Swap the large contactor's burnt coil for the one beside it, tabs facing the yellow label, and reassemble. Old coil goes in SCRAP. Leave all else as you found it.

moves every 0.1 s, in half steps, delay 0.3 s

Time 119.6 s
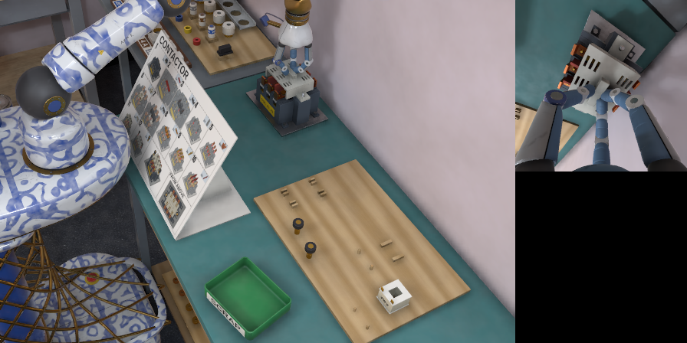C547 R534750587499600499587501550007t500481646i504506645m493506643e461681552

R481450499
R463454495
R431466493
R403482488500502500500
R386496487
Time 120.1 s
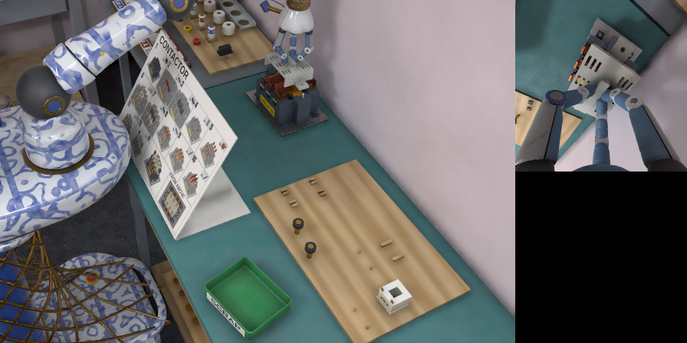C547 R530739587497600497587504550007t500481646i504506645m492506643e459676552

R382508486e408416492
R395522486
R413536490
R448552494
R479564498
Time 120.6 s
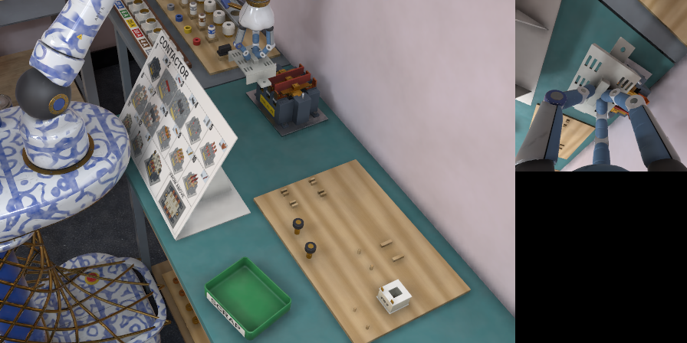C547 R502739584498600498587503549007t500481646i504506645m492506643e435651550

R496570498
R499572497
R498572499
R500572500
R501562498
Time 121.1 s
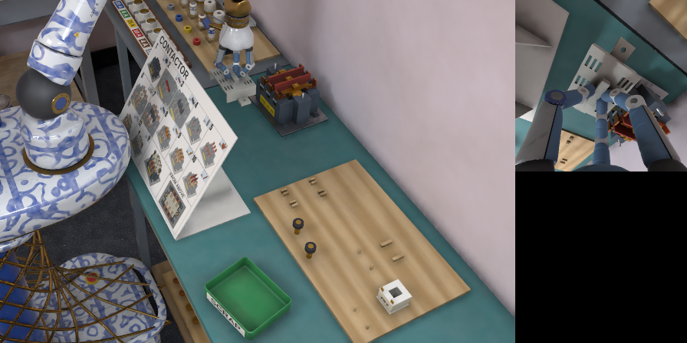C547 R496756583497600497587504549007t500481646i504506645m492506643e435652552

R501546498
R498524499
hold
hold
hold
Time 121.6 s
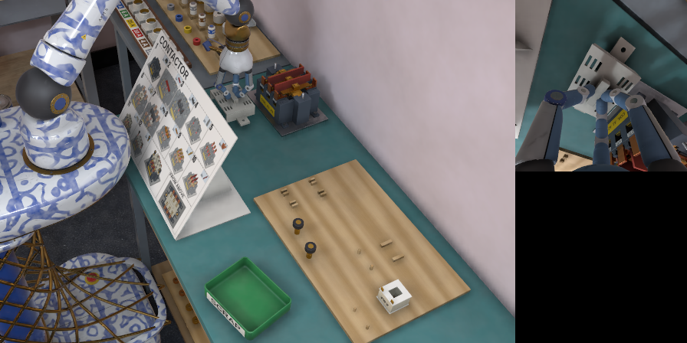C547 R496771583497600497587504549007t500481646i504506645m492506643e440659556

hold
Ri485486487
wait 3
R499500502497498501500
R498504504497494501500
R499506502
R500506500500496500500
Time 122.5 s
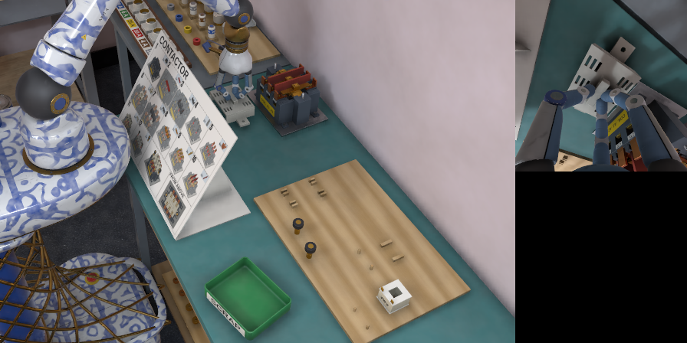C547 R495771583497600496587505550007t500481646i504506645m492506643e440659556

R500506500
R500506500500500500500
R500504500
hold
hold
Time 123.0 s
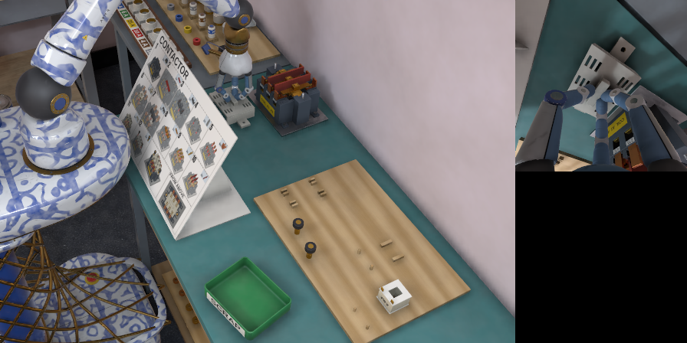C547 R495773583497600496585505552007t500481646i504506645m492506643e441660557

hold
R500500500
R500502500
R500502500
hold
R500498500
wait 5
R498500499t500509496i492492494m507495496
Rt500499500i499500500m501500500
R500498500i501500500m499500500
Rt500499500i501501500m499501500
Rt500499499i502501499m498501499
